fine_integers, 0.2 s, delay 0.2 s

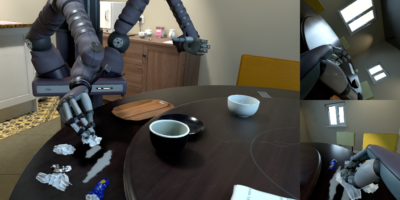R 829 16 29, 64 31 -70, 66 -68 31, 0, tips 14 38 140, 24 43 141, 7 50 142, -9 35 61, -22 34 55. L 365 459 209, 76 -63 15, -64 -77 3, 114, tips 15 24 137, 21 -109 141, 4 -109 141, -13 -110 136, -28 -111 118. Camera 1516 -4 359, -91 24 -33, 24 97 5
82898,1564,2899,26130,12533,12084,0,1388,3765,14015,2417,4263,14095,652,4957,14246,-889,3484,6058,-2243,3394,5451,36504,45869,20921,16629,-5732,19129,11420,1505,2438,13741,2105,-10926,14062,398,-10931,14050,-1255,-10999,13594,-2802,-11109,11814

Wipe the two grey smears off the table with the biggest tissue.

91505,1878,841,26142,12664,12249,0,1583,5150,13512,2169,3614,13811,598,4041,13729,-889,3584,5908,-2243,3494,5301,36498,45868,20920,16614,-5756,19140,11420,1504,2438,13741,2106,-10926,14062,398,-10930,14050,-1255,-10998,13595,-2802,-11108,11814
